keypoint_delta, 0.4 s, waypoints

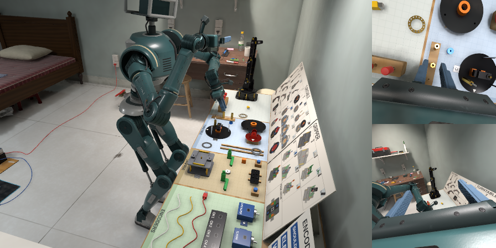R 138 254 1230, 55 7 83, 83 -9 -55, 110. L 235 694 1439, 39 91 -12, -29 0 -96, 28. Base. Camera 1547, 1 49 87, 100 -2 0

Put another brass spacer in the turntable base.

R500500500 L502528501499501501500501501 B500500500
